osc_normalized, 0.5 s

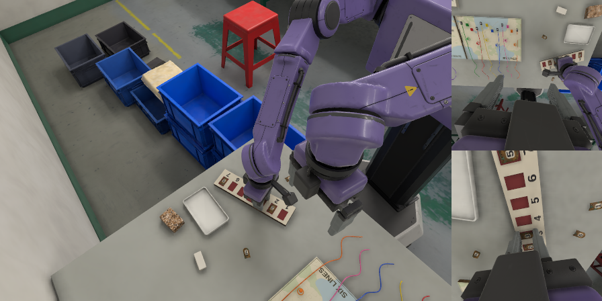R 587 -18 24, 0 0 -100, -90 -44 0, 26. L 585 147 310, 0 0 -100, 0 -100 0, 94. Camera 785 286 770, -21 -55 -81, -87 48 -10

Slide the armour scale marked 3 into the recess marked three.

[0.000, 0.001, -0.003, 0.000, 0.000, 0.000, 0.34, 0.000, 0.000, 0.000, 0.000, 0.000, 0.000, -1.00]
